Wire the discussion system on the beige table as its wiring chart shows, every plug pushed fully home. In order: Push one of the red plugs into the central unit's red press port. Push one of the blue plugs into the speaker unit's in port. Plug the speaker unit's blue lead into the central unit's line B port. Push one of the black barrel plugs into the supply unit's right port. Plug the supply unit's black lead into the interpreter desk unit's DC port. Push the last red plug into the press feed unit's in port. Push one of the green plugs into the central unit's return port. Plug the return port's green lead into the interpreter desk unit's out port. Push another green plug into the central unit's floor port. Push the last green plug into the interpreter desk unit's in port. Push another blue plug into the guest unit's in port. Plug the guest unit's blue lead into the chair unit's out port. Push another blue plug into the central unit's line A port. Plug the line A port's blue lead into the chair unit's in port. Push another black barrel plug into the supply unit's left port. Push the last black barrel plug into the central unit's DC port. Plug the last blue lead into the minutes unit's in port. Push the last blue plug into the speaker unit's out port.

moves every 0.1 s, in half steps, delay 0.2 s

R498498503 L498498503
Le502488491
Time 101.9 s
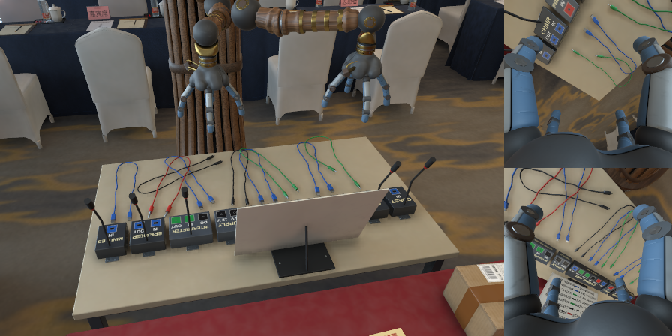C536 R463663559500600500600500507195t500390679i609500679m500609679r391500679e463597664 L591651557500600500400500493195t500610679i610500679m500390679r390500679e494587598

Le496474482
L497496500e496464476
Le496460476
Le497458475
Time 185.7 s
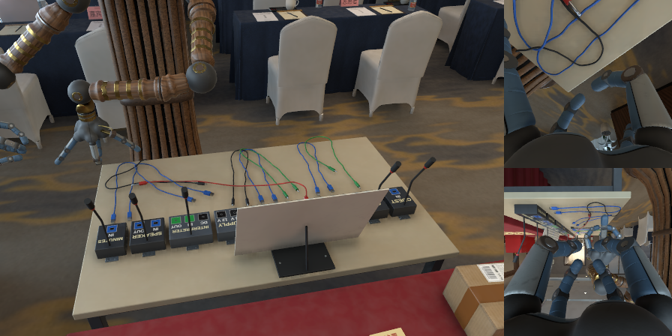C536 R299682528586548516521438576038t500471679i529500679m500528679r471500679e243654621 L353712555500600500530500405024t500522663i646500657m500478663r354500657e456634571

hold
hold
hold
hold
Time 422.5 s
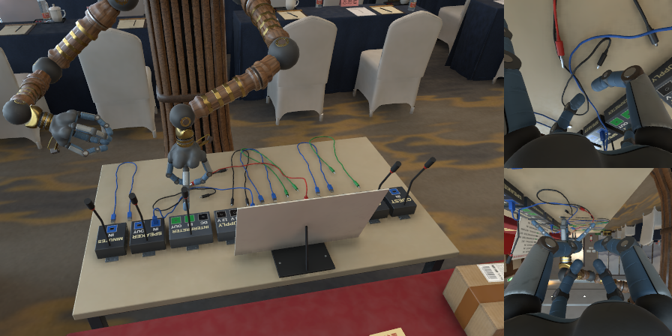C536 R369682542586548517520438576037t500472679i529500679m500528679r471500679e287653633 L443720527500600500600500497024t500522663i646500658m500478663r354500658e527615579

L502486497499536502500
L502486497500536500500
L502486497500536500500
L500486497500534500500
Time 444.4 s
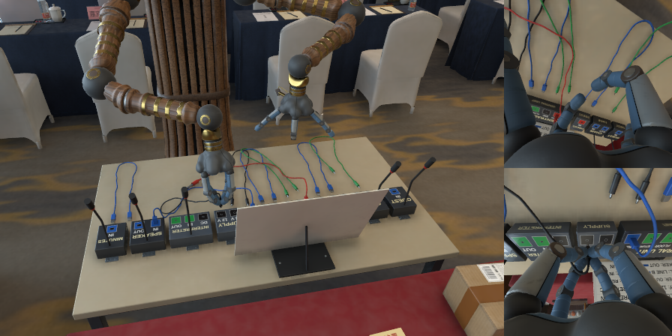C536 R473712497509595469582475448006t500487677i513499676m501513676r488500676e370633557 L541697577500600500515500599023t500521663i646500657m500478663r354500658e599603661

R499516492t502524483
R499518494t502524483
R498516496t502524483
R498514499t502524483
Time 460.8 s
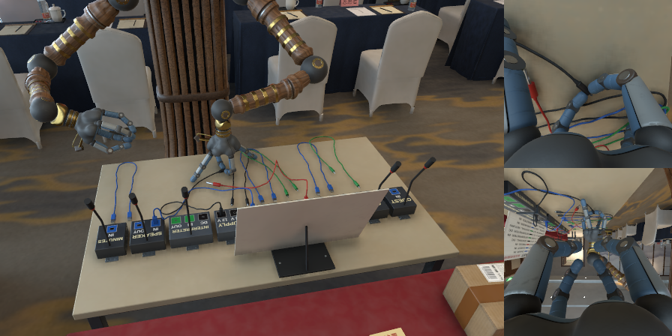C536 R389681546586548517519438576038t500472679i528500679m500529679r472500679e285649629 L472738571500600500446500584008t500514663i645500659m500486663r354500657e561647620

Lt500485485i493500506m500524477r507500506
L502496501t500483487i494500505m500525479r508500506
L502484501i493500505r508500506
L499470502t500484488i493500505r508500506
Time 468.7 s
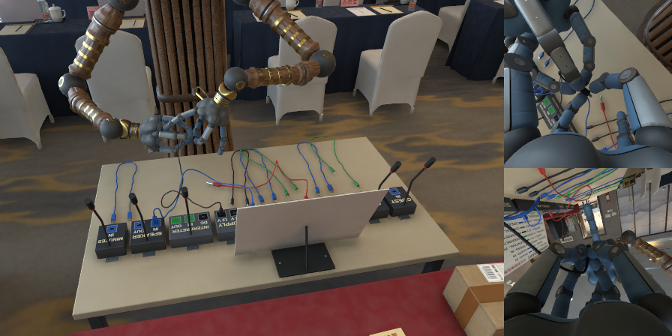C536 R441688559599514504511413548005t500488676i511499675m501513677r486500676e306673638 L446693560444582489480500598015t500517662i616500677m500482662r384500677e570644628

R502498504510508503500 L520466523i519500488m500498501r480500486
R501498506519514505500 L515468532i515500489r487500489
R498498506523516506500 L512472540t500501500i510500492r491500492
R499498504525518504500e473478499 L511472544r494500495
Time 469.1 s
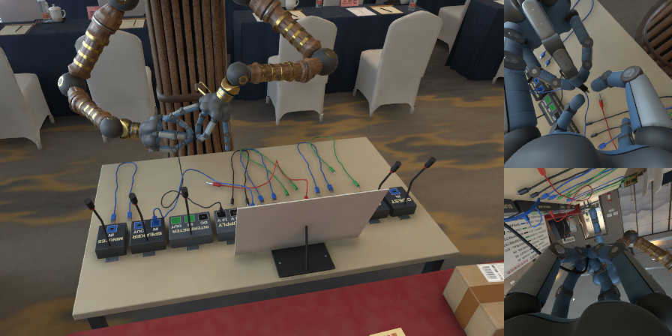C536 R441688559599516501514411543005t500488676i511499675m501513677r486500676e304671639 L449687564444582488480500598024t500521663i638500664m500477662r362500664e574642632

R499498504523518503500i470500477m496464470 L508474547i503500497
R501498506520516503500 L508476545e516488518
R500498503513510503500 L505486527
L500496510
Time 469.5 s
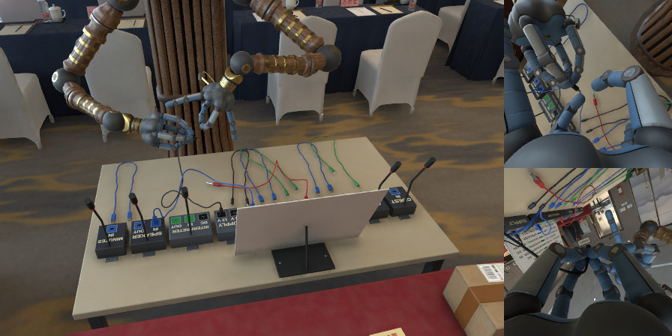C536 R441688559598519491521405523005t500488676i511499675m501513676r486500676e298666639 L451681573444582488480501598024t500522663i645500658m500478663r355500658e578640637

hold
hold
L500498503
hold
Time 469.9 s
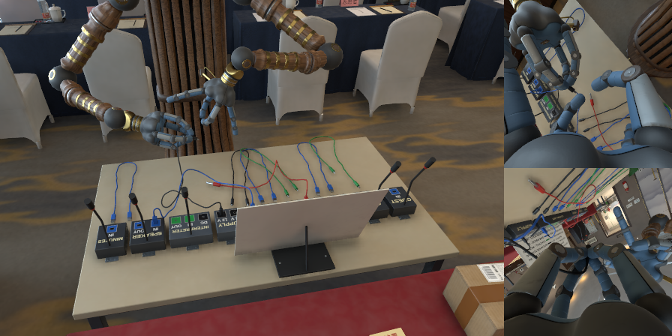C536 R441688559597521489522404519005t500488676i511499675m500513676r486500676e297666639 L451680575444582488480500598024t500522663i646500657m500478663r354500658e578640638

R502500494502504507500 L509500502497506498500
R505502474505510519500t499523483i471500478 L524504501491516493500
R510500462507514526500e468428398 L534506499486522489500
R513496461507514523500e487448413 L536506500487524487500
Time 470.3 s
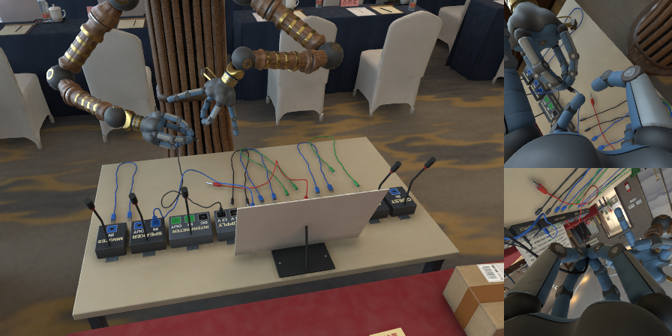C536 R441689556595528486530406516005t500488676i511499675m500513676r486500676e294660632 L454681576445583489486504599024t500522663i646500657m500478663r354500658e580637638

R513496461505514522500e511484445 L534506502489524489500
R511498460506516525500e530512462 L536506503489526489500
R512498456508518529500 L539506503487528487500
R512500453508520529500t499523483i471500479m495463470r536502471 L539506503486528486500
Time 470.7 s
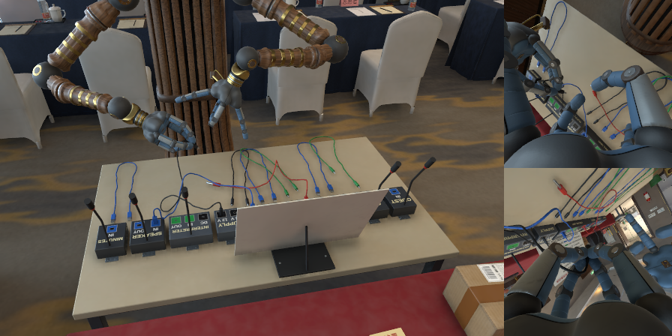C536 R443689547587545479547412507005t500488676i511499675m500513676r486500676e294655618 L462683575451587490506514599024t500522663i646500657m500478663r354500658e584630638

R511500450506522531500 L541508499487528487500
R511502450506522531500 L541508499487530487500
R513502452506522531500 L540508501487530487500e514460498
R514502453505522529500 L539508503490530487500
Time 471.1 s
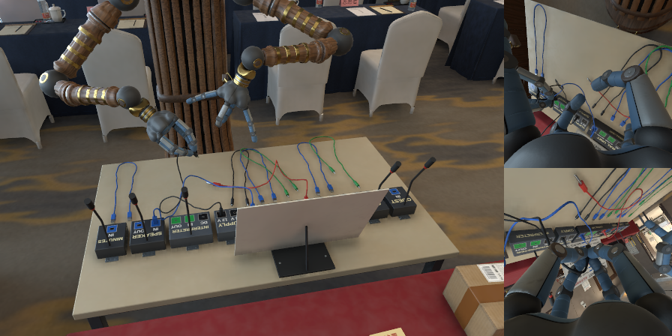C536 R445690535571564470566425493005t500488676i511499675m500513676r486500676e305659606 L471685575457590491530523593024t500522663i646500657m500478663r354500658e587623640

R513500454505522529500 L540506501490530487500
R513502452505522529500 L540506501490530487500
R514506450505522529500 L539508503490530487500
R518514448503524528500 L540508501491532488500
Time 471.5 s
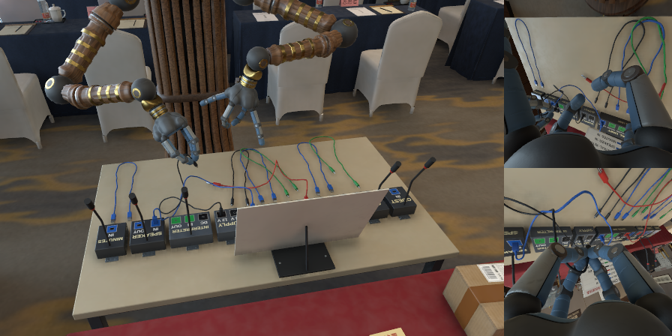C536 R448691523550579464578441478005t500488676i511499675m500513676r486500676e319656589 L481687575464593493553527580024t500522663i646500657m500478663r354500658e591615640

R523524445502524530500t499523483i472500479r537502470 L540506501491532488500
R528534438502522530500 L540506501491530488500
R531540435500522528500i467501473m500465472r535500472e603464434 L540508501493530487500
R530546440502522527500e603466444 L538508500493532487500
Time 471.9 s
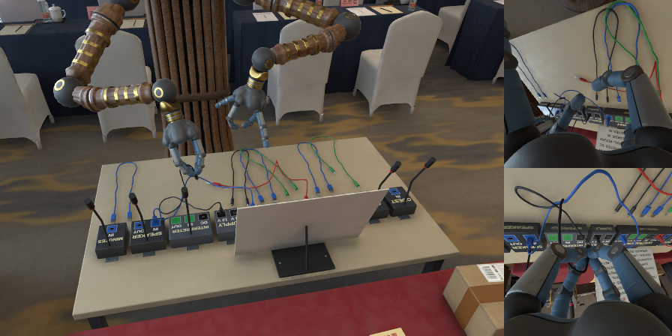C536 R451696512528587460583457465005t500488676i511499675m500513676r486500676e332651577 L489688575470595494571526565024t500522663i646500657m500478663r354500658e592610641

R526544444501520524500 L537508501494532488500
R518544455500512516500 L537506501494532488500e505468497
R510540465498504506500 L537506501494532488500e504468495
R500526480 L537506501496532489500e501470493
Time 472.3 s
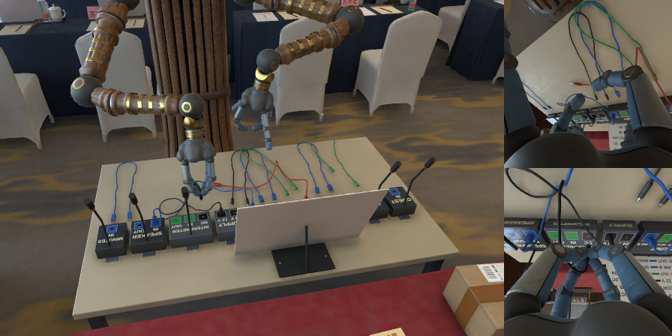C536 R458707497504591460583474451005t500488676i511499675m501513676r486499676e357644564 L500691574478598496589522541024t500522663i646500657m500478663r354500658e594602642

L537506501496532489500e501474496
L537506501497532488500
L537508501497532488500
L538508500499532489500
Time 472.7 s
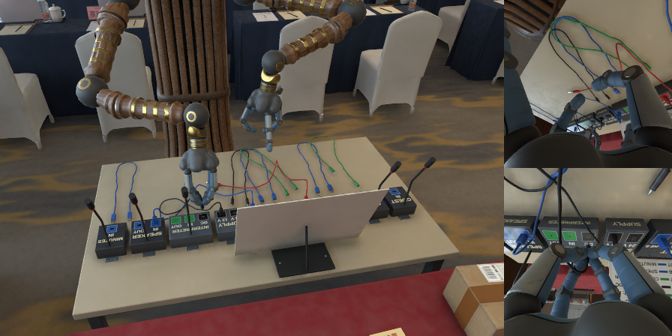C536 R458710494504591459583474451005t500488676i511499675m501513676r486499676e359644564 L509693574486599497598514516024t500522663i646500657m500478663r354500658e595596642

R499500502 L538506500499532489500
L538506500499534489500
L537508501500534490500
L537508501500532490500
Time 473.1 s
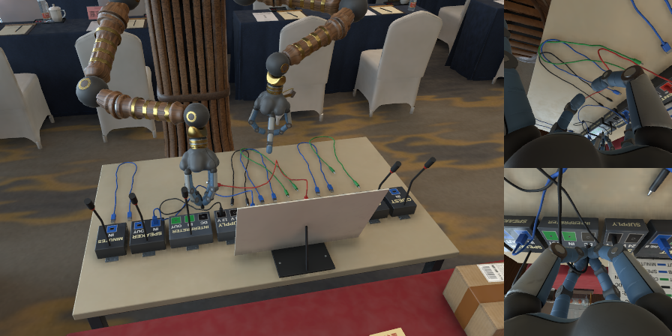C536 R458711494504591459583474451005t500488676i511499675m501513676r486499676e359644564 L517695574492600498600508494024t500522663i646500657m500478663r354500658e595592642

L538506500500532490500
L524502501501522493500
L506500502
L499498502500500497500
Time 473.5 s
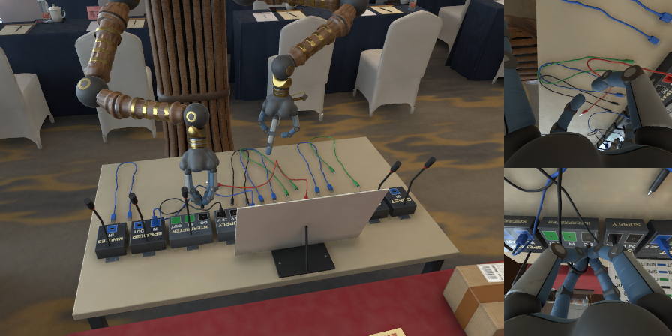C536 R458711494504591459583474451005t500488676i511499675m501513676r486499676e359644564 L526697574499600500595501469024t500522663i646500657m500478663r354500658e596588642

hold
hold
hold
L496498502
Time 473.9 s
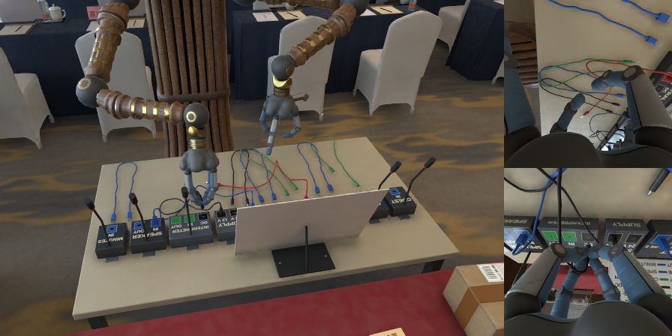C536 R458711494504591459583474451005t500488676i511499675m501513676r486499676e359644564 L526697574500600500595500468024t500522663i646500657m500478663r354500658e596587642

R494498501 L494498501
Le496494489
hold
hold
hold
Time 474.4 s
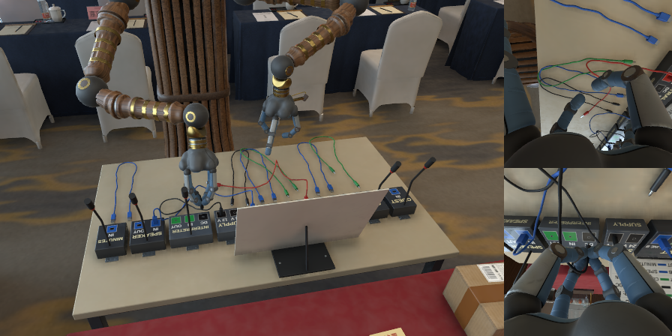C536 R458710494504591459583474451005t500488676i511499675m501513676r486499676e359644564 L526697574500600500595500468024t500522663i646500657m500478663r354500658e595586641

R500508497
R501518493
R501522493
R499520494
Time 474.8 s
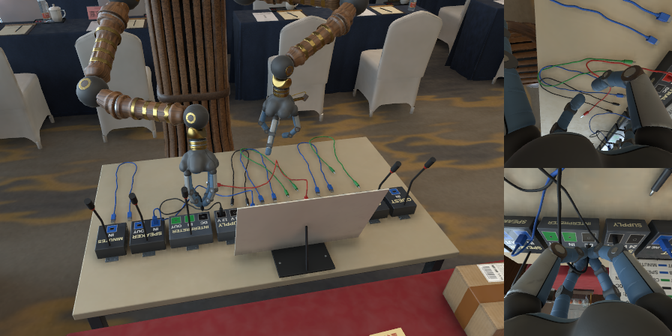C536 R458713493504591459583474451005t500488676i511499675m501513676r486499676e360645564 L526697574500600500595500468024t500522663i646500657m500478663r354500658e595586641

R497516498
R496512499
R497510500
R499510502
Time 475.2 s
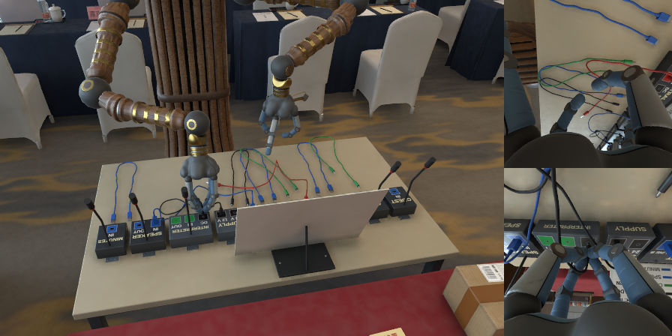C536 R458717492504591459583474451005t500488676i511499675m501513676r486499676e361646565 L526697574500600500595500468024t500522663i646500657m500478663r354500658e595586641

R499510502
hold
hold
R499512502
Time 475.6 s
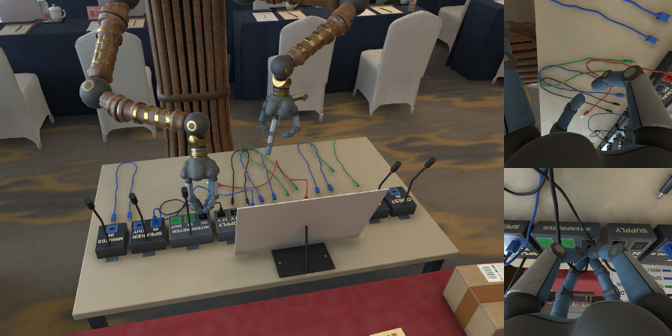C536 R458718492504591459583474451005t500488676i511499675m501513676r486500676e361647565 L526697574500600500595500468024t500522663i646500657m500478663r354500658e595586641

R499518502
R498522503
R496526502
R499520502
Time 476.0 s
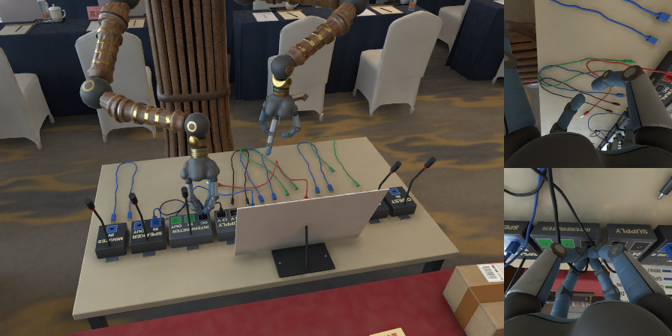C536 R458719492504591458583474451005t500489676i511500675m501513676r486500676e361647566 L526697574500600500595500468024t500522663i646500657m500478663r354500658e595586641

hold
hold
R499512502
R499506502t500522485i469500475r536500473
R499504502t500515489i477500483m499474481r527500481
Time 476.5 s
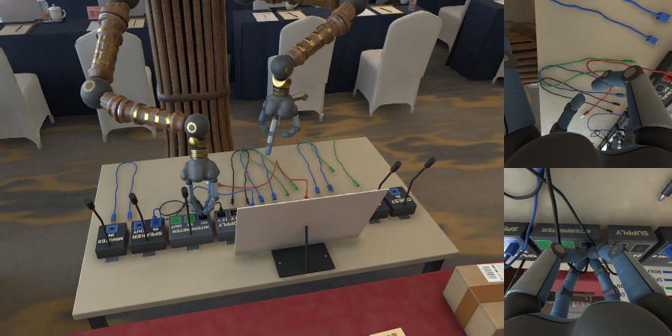C536 R458719492504591458583474451005t500489676i510500675m500513676r486500677e361648566 L526697574500600500595500468024t500522663i646500657m500478663r354500658e595586640

Rt500501498i496500496m499493495r508500495
Rt500491502i510500503m499507501r494501501
Rt500490503i512501504m499510503r492501502
R498504503t500490504i512501505m499510503r491501503
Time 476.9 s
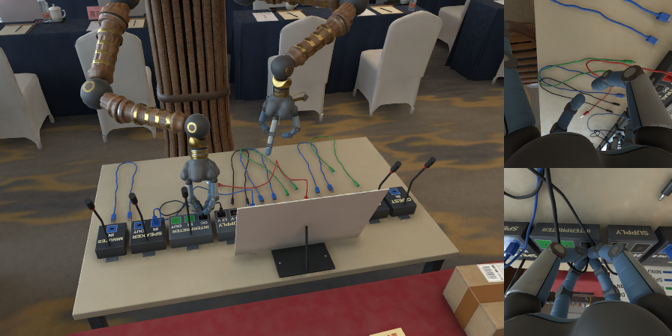C536 R458719492504591459583474451007t500487676i512499675m501514676r485499677e361648566 L526697574500600500595500468024t500522663i646500657m500478663r354500658e595586641

R498496503t500491503m500507502r493500502
R495474506t500488502i510500501m500507501r492500501e496486489
R494452511t500489500i509500500m500505500r495500500
R494438521i505500500
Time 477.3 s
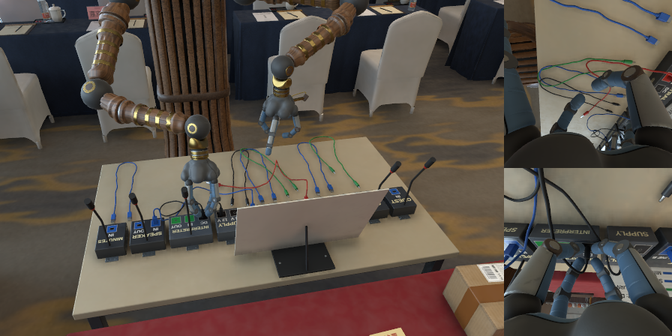C536 R459719492504591459583474451030t500474680i524500679m500524679r475500679e361647565 L526697574500600500595500468024t500522663i646500657m500478663r354500658e595586641

R494434531i501500500
R491430544t500500499i499500500
R486430553502498501500t500504500e477484494
R475446554504486498500t500505500i499500500e452488503
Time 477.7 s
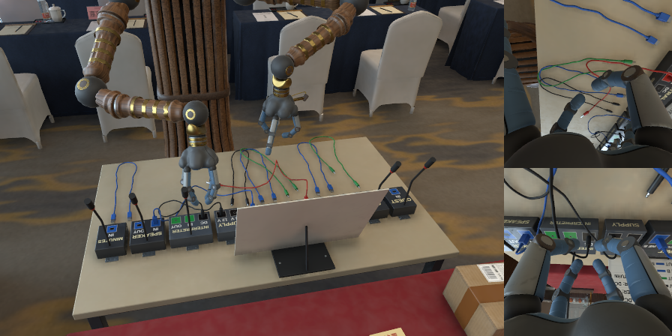C536 R457706498504591458583474451043t500465679i530500679m500528679r471500679e356644564 L526697574500600500595500468024t500522663i646500657m500478663r354500658e595586641

R460464550506474492500t500504500e428498517
R452472548507468491500
R452472548507466491500t500501500 L493498499500502500500
R454474545506466489500 L475500493500516500500
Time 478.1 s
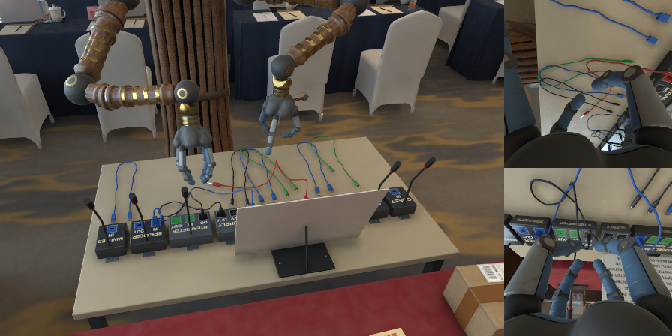C536 R451695509513591462588472462038t500470679i529500679m500528679r471500679e341643568 L526697574500600500595500468024t500522663i646500657m500478663r354500658e595586641

R457480542506466489500 L457504484500530500500
R457486538504466488500 L446506478498536499500
R458488531503466487500 L445506479498536499500
R458490528501468488500 L444504481500536500500
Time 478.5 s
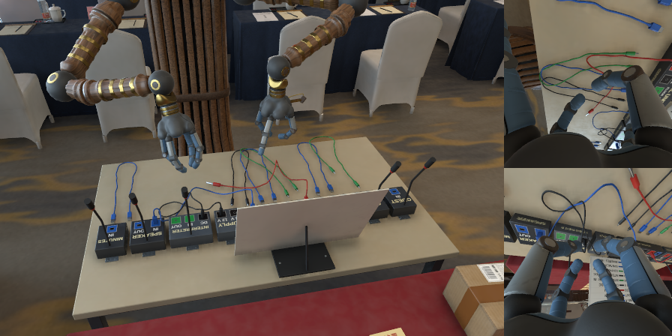C536 R443690518527591469592467482038t500471679i529500679m500528679r471500679e327644574 L521697572500600500590500457024t500522663i646500657m500478663r354500658e593587636

R459492529500468487500e439496541 L445504482500536500500
R461494527498468486500 L446504481500536500500
R459492526498468486500 L446504481500534500500e462502442
R461492527500468484500 L446504481500534500500
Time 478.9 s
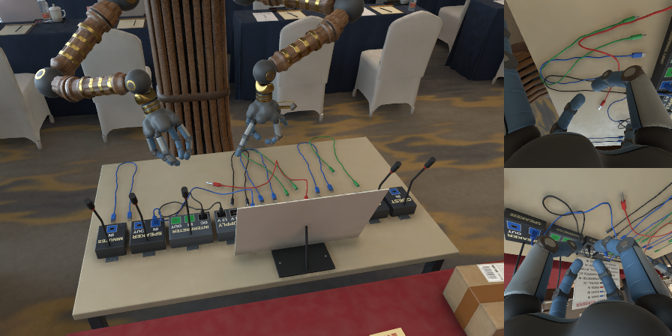C536 R434688525543587478590457507038t500471679i529500679m500529679r471500679e309644587 L507699566500600500572500431024t500522663i646500657m500478663r354500658e585589621

R460494525498468483500 L446504481499536502500
R462494526495468483500 L448504479499536502500
R462494526494470482500 L448504479498536499500
R462494526494472482500 L446504481498536499500
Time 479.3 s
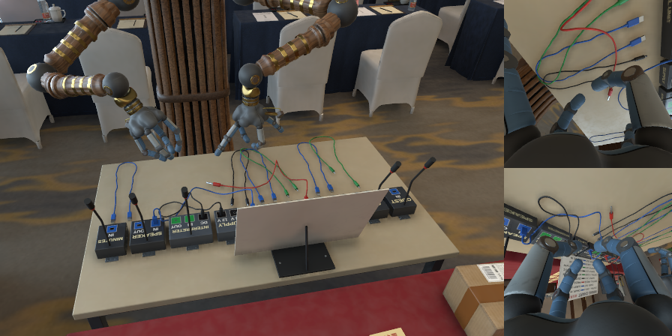C536 R427686531556582487582449527038t500471679i529500679m500529679r471500679e301645596 L497700562500600500553500415024t500522663i646500657m500478663r354500658e579589612

R462494526494472482500 L446506481499536502500e456506455
R463494527492472481500 L449506480499536502500e457504458
R463494527492472481500 L449504480499534502500e457504458
R463494527490472480500e489522537 L448504482500534500500
